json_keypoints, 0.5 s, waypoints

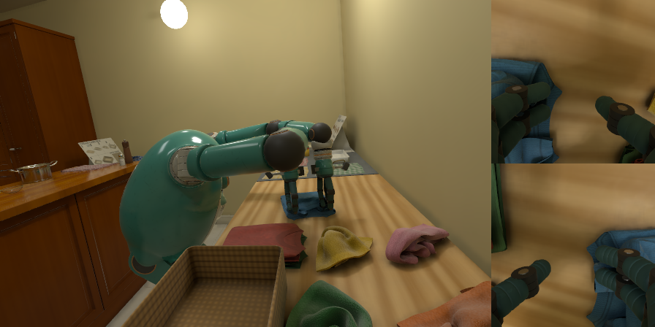R 393 -197 832, -2 -20 -98, 5 98 -20, 40, tips 0 -29 145, 12 28 147, -12 28 147. L 506 -202 832, -2 -21 -98, -6 -98 21, 41, tips 0 29 146, 12 -29 146, -12 -28 147. Base. Camera 256 -1035 1156, 0 98 -18, 99 -2 -12
{"right": {"points": [394.7, -172.9, 949.5, 391.2, -226.9, 838.2, 394.1, -167.9, 825.9], "thumb": [0.0, -29.3, 145.4], "index": [11.5, 28.2, 146.8], "middle": [-11.5, 28.0, 146.6]}, "left": {"points": [508.6, -177.0, 949.0, 504.2, -232.1, 838.2, 507.9, -172.9, 825.3], "thumb": [0.0, 29.3, 145.6], "index": [11.5, -28.5, 146.3], "middle": [-11.5, -28.5, 146.8]}, "base": [0.0, 0.0, 0.000]}

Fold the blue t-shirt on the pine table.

{"right": {"points": [390.8, -168.8, 965.5, 387.2, -223.0, 854.2, 390.2, -163.7, 841.8], "thumb": [0.0, -28.5, 145.2], "index": [11.5, 27.7, 146.1], "middle": [-11.5, 27.7, 146.5]}, "left": {"points": [514.6, -171.1, 965.0, 510.3, -226.0, 854.2, 514.0, -167.1, 841.3], "thumb": [0.0, 29.2, 145.4], "index": [11.5, -28.2, 146.5], "middle": [-11.5, -28.0, 146.3]}, "base": [-0.3, 0.0, 0.000]}
